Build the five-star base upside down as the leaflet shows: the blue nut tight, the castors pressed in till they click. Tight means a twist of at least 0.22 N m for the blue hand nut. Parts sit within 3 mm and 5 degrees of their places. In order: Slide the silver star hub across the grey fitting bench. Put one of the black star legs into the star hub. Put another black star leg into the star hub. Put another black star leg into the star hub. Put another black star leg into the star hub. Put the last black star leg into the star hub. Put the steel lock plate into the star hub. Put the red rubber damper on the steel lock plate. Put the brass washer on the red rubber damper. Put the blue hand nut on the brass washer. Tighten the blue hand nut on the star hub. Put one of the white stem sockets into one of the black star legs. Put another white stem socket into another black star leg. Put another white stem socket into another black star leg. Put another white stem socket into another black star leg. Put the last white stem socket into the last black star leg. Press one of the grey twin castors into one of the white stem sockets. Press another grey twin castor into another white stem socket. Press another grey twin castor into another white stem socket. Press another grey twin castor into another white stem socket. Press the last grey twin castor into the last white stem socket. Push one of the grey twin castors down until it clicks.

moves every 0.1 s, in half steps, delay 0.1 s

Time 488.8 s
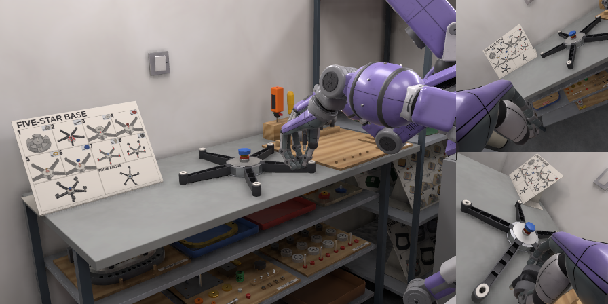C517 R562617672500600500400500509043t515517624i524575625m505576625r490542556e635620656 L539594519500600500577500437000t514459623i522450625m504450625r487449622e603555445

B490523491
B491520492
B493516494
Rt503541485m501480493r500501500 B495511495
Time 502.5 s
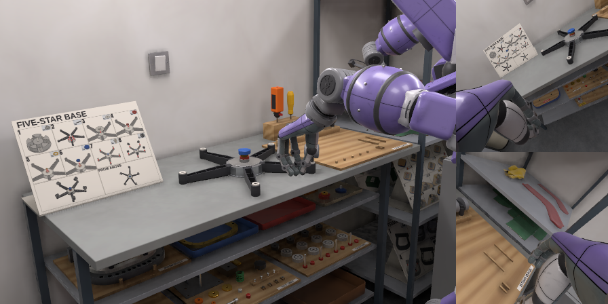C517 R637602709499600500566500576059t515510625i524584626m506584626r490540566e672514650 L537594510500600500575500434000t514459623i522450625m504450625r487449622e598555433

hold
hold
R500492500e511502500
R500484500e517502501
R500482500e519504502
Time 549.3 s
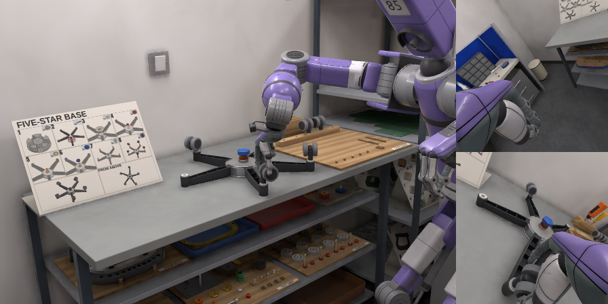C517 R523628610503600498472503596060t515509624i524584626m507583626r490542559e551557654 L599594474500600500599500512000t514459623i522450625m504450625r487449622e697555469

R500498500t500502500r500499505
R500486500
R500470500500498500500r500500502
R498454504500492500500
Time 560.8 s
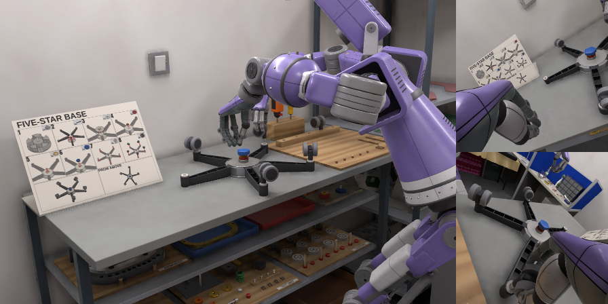C517 R527624722500600501466501406043t515517624i524576625m506576625r490542556e600561727 L503594572500600500576500435000t514459623i522450625m504450625r487449622e565554496

R500510500
R500512500
R500512500
R500512500
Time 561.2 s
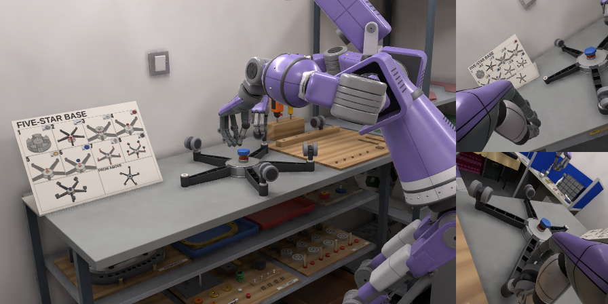C517 R527627722500600502466502406043t515517624i524576625m506576625r490542556e600562727 L503594572500600500576500435000t514459623i522450625m504450625r487449622e565554496

R500510500
hold
hold
R500502500
R500506500
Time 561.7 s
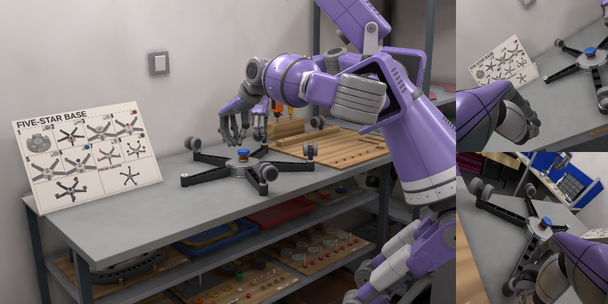C517 R527628722500600502466502406043t515517624i524576625m506576625r490542556e600563727 L503594572500600500576500435000t514459623i522450625m504450625r487449622e565554496

R500508500
R500510500t504541485m500481494r500501499
R500510500
hold
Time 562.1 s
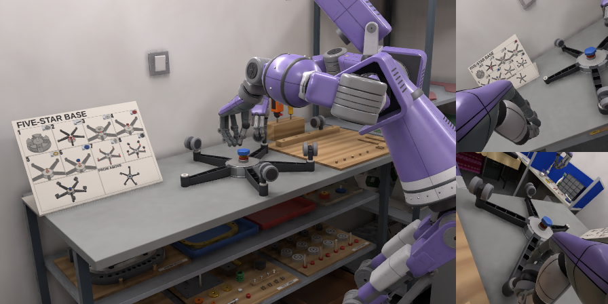C517 R527629722500600502466502406043t515517624i524575625m506576625r490543556e600563727 L503594572500600500576500435000t514459623i522450625m504450625r487449622e565554496

R502504501
R502498501
R502494501
R500492500
R500492500
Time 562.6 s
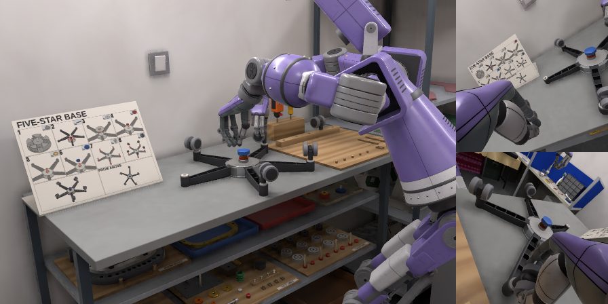C517 R527628722500600502466502406043t516518624i525576625m507576625r490543556e600563727 L503595572500600500576500435000t514459623i522450625m504450625r487449622e565554496

hold
hold
hold
hold
R500500500
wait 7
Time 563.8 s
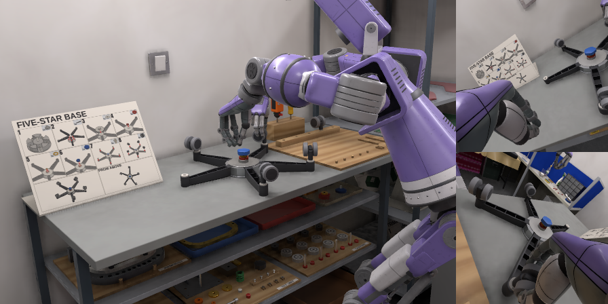C517 R527628722500600502466502406044t516517624i525576626m507576625r490543556e600563727 L503594572500600500576500435000t514459623i522450625m504450625r487449622e565554496

Rt502530492i498484497m499485496
Rt501509499i499495499m500496499
Rt500499500i500501500m500501500
R500500500t500499500i500501500m500501500
Rt500499500i500502500m500502500
Rt500499500i500502500m500502500
Rt500494500i500506500m500506500r500499502
Rt500492500i500506500m500506500r500498506
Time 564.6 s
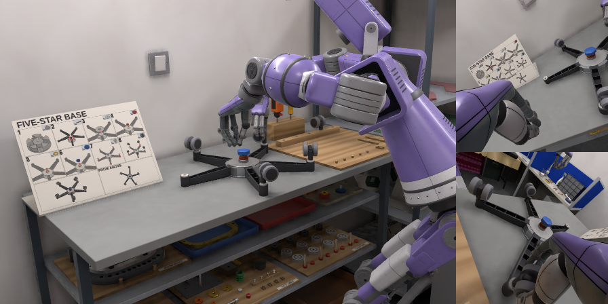C517 R527628722500600502466502406050t516514625i525579626m507579625r490543556e600563727 L503594572500600500576500435000t514459623i522450625m504450625r487449622e565554496

Rt499495500i499503500m500503500r500497507
Rt499499500r500498506
R500496500t500502500r500499504
R500482500t500502500r500500503
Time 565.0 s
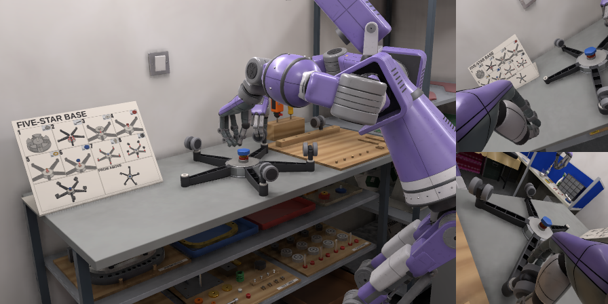C517 R527628722500600502466502406061t515508625i524584626m507584625r490540563e600563727 L503594572500600500576500435000t514459623i522450625m504450625r487449622e565554496

R502466501
R506450502500502500500
R515444511498504499500
R535450530499510497500
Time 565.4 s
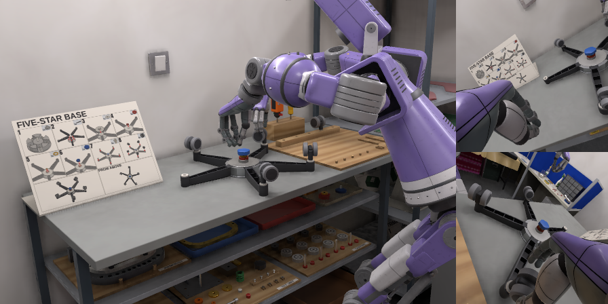C517 R527622722500600502465502406059t515510625i524584626m507584625r490540565e601561728 L503594572500600500576500435000t514459623i522450625m504450625r487449622e565554496

R556464548499516497500e559482519
R570480560498520499500e569490521
R577494565496522498500e575498519
R578502566497522497500e571506511
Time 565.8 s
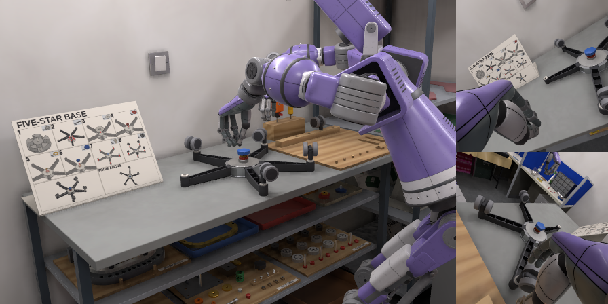C517 R537614731501600501456502410059t515510625i524584626m507584625r490540566e613557731 L503594572500600500576500435000t514459623i522450625m504450625r487449622e565554496

R577500565497522497500e566506508
R578500568497524497500e565508506
R577498565499524497500e559506504
R577502565499522497500e554508501
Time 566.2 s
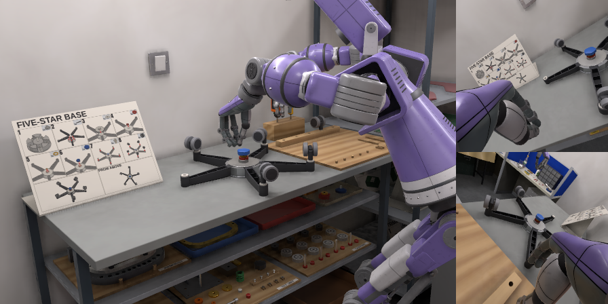C517 R554614745503600498442500419059t515510625i524583626m507584625r490540566e627559733 L503594572500600500576500435000t514459623i522450625m504450625r487449622e565554496

R577502565497522497500e546508498
R573500564496522498500
R567500557498520499500
R556504548499516497500
